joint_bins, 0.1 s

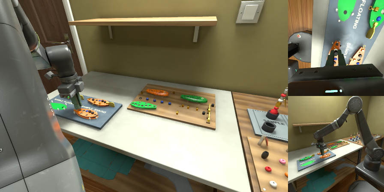R joints -52 37 80 0 63 -55, 431 366 59, 0 0 -100, 95 30 0, 11. Torso joints 338. Base. Camera 67 -121 421, 78 34 -53, 38 -93 -3

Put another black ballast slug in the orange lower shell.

128 128 129 128 127 128 18 128 128 128 128
